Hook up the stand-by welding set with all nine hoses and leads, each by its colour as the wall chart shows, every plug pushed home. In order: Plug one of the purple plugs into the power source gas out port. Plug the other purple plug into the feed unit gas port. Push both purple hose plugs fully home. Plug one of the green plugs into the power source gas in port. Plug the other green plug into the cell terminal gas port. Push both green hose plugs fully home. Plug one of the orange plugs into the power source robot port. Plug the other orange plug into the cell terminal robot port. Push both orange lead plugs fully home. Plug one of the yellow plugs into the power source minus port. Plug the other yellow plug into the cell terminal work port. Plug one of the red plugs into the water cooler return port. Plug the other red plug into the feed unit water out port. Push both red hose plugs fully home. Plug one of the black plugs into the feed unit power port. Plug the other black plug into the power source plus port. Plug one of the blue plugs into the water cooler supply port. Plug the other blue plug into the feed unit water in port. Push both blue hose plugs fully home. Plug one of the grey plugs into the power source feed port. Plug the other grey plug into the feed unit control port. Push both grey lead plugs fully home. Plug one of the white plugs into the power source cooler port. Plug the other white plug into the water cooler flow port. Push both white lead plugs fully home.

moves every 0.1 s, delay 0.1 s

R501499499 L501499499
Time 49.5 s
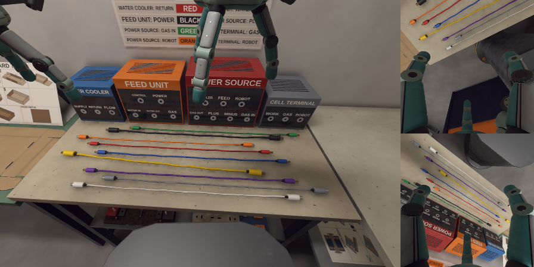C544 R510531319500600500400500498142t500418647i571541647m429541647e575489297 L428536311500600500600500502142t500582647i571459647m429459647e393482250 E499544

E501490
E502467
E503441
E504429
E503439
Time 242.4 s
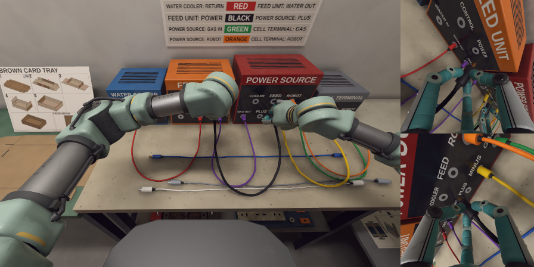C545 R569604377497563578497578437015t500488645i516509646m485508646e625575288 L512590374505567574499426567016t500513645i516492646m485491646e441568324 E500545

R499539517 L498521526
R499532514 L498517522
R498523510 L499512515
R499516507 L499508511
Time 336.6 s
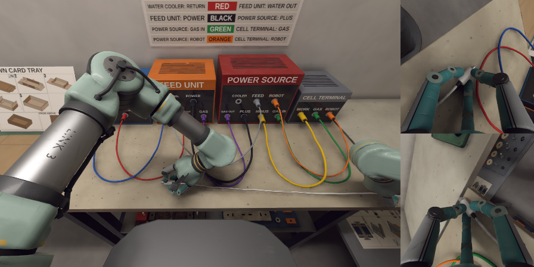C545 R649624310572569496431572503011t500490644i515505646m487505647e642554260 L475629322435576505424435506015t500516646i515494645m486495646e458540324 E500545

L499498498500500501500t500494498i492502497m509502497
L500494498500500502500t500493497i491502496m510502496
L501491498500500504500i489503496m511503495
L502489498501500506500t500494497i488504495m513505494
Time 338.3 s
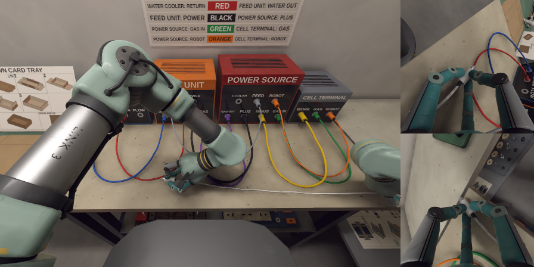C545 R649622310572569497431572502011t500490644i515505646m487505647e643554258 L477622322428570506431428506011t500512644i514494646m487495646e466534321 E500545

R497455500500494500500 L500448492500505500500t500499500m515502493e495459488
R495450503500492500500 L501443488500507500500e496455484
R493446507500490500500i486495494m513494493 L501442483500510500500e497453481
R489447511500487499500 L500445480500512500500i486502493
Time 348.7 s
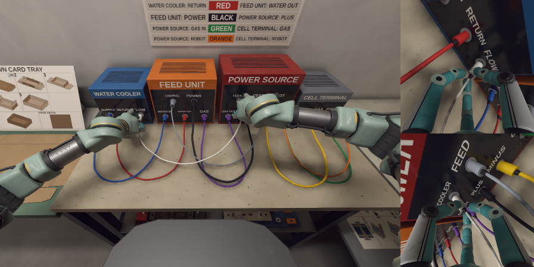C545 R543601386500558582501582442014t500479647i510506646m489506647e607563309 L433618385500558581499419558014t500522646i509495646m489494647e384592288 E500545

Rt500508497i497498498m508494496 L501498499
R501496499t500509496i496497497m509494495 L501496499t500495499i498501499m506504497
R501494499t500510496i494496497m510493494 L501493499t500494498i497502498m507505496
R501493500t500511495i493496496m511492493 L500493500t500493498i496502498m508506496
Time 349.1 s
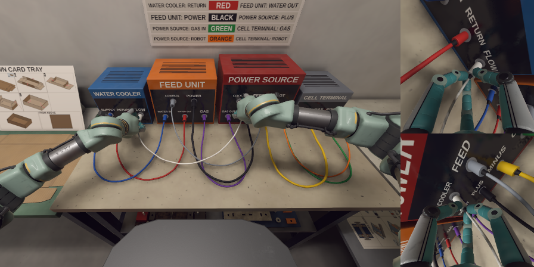C545 R543601386500558582501582442010t500481647i506504644m491507647e607563309 L433618385499558582499418558009t500520646i506497644m491493646e384592288 E500545

R500494502t500511495i492495495m512492492 L500493503t500493497i495503497m509507494
R500496506 L500495506t500492497i494504496m510507494
R500497509t500512495i490494494m514491491 L500497510t500491496i492504495m511508493
R501498512t500512495i490494493m514490491 L500498512i492505495m512508493
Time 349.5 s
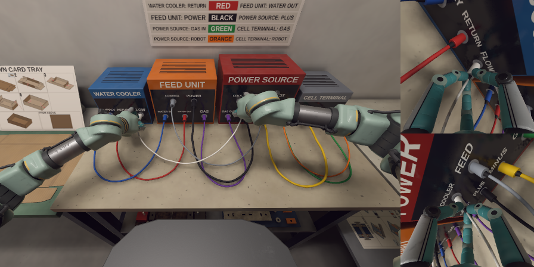C545 R542599387500558581501581442007t500483646i506504644m491507646e607562310 L433616386500558582499418558007t500518645i505497643m492493645e384591289 E500545

R501499514t500512494i489493492m515489490 L500499514t500491496i491506495m512509492
R501499515t500512494i488492492m516488489 L501500515t500491496m513510491
R501499515t500513493i487491491m517487488 L501500515t500491496i490508494m514512491
R501499513i486490491m518486488 L501500513t500491497i489509493m514513490
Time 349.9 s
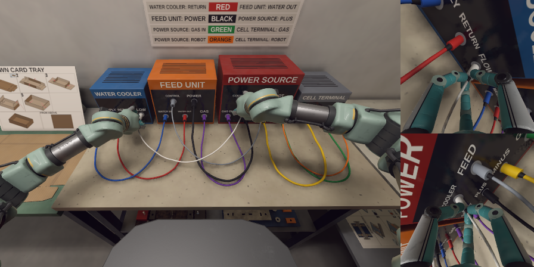C544 R542599390500558581501581442007t500485645i506505644m492508646e606562312 L433616389499558581500419558006t500515644i504495643m493491645e385591292 E500545

R501499511t500513494i485489490m518485487 L501499512t500491496i488510492m515514489
R501498510t500513494i484488489m519483486 L501497510t500491496i487511491m516516488
R501498510i483487488m520483485 Lt500490495i486512489m517517486
Rt500513493i482487487m521482483
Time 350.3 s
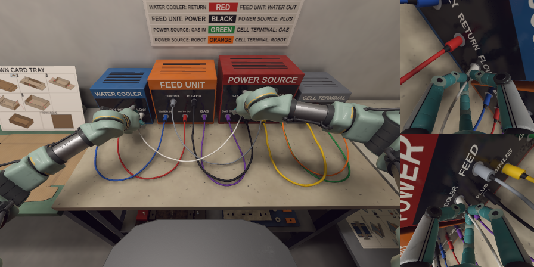C544 R542599392500558581501581442007t500488644i506507644m492511646e605562313 L433616391499558581500419558007t500513643i504493643m494489646e386591293 E500545

Rt500514493i481486486m522481483 Lt500489495i485514488m519519485
Rt500514492i481485485m522480481 Li484515488m519519484
Lt500488494i483515487m520520483
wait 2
R501499504 L502498504
R501499500i481485486m522480482 L502498499i483514487m520519483
R501499498t500508496i489490491m514485488 L502498498t500494497i490509492m513514489
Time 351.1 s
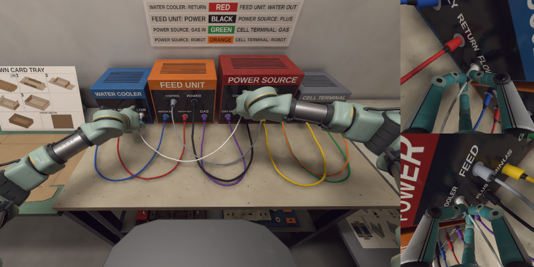C544 R542599391500558581501581442007t500488644i506507644m493511646e605562313 L433616391499558581500419558006t500513643i503493643m495488645e386591293 E500545

Rt500496500i504498499m500496496 L502498498t500504501i505501500m497505497
R501498498t500489503i514505503m489503500 L502498497t500511503i516494503m486499501
R501498497t500488503i516507504m487503501 Lt500512504i519493504m484498502
R501497495t500488503i515507503m486503501 L501496495500500500500t500511503i517494504m483498502
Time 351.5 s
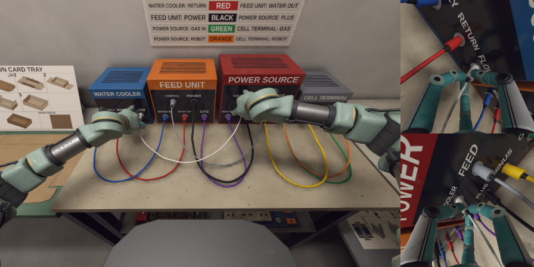C545 R542599389500558581501581442023t500479646i515509646m485512646e606562310 L433616388499558581499419558023t500522646i515490645m485489646e385590290 E500545

R501495493t500495501i507503501m493500501 L501495493t500504501i507498502m492499501
R501492490t500499500i502501500 L500493490t500499500m498500500
R501489487t500502500i499500500 L500490487t500498500
R505483484m501500500 L496483484
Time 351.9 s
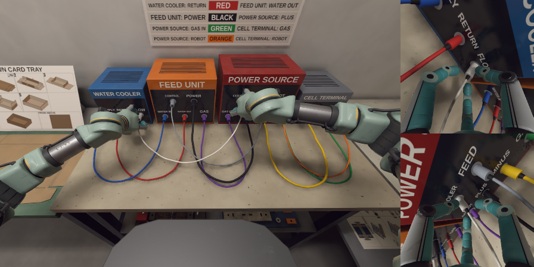C545 R543598387500558582501582442035t500474647i522513647m478512647e606562310 L433615386499558581500419558035t500525647i522487647m478487647e384590289 E500545

R509477483m501500500 L492477483
R511472483 L489471483
R511472485 L490471485
R508478489 L493478489
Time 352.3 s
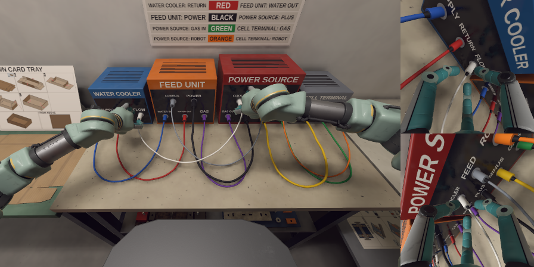C545 R545590382500558582501582442033t500476647i521512647m479512647e611557307 L430608381499558582500418558033t500524647i522488647m478488646e379586286 E500545

hold
L499494497
hold
R500498499
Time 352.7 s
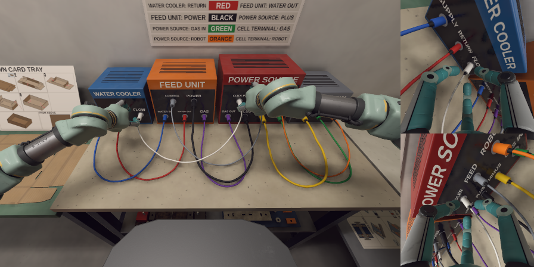C545 R546588381500558581501581442033t500476647i521512647m479512647e612555306 L429605380499558581500419558033t500524647i522488647m478488646e378584286 E500545

hold
R501497498 L500497498
R505494494500501500500 L497491494500499500500
R512489489499502500500 L492483489500497500500
R523486483499505501500 L485475482499495500500
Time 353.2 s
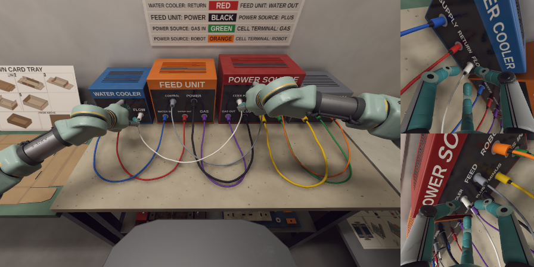C545 R547587381500558581501581442033t500476647i521512647m479512647e612555306 L429605380499558581499419558033t500524647i522488647m478488646e378584286 E500545

R533486478499507501500 L477470476499493500500
R545489473498510501500 L469466470498491499500
R555492470498512501500 L462466466498488499500
R562495467497514501500 L458470463497486499500
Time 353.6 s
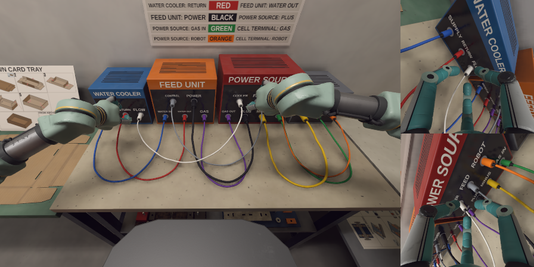C545 R555584375504559581496581441033t500476647i521512647m479512647e618552301 L423597374494559581496419559033t500524647i522488647m478488646e374579283 E500545

R566499466497515501500 L455475462497484499500
R566502464496516501500 L454482461496483499500
R566504464496517501500 L454487461496483499500
R565505463496518501500 L454492460496482499500
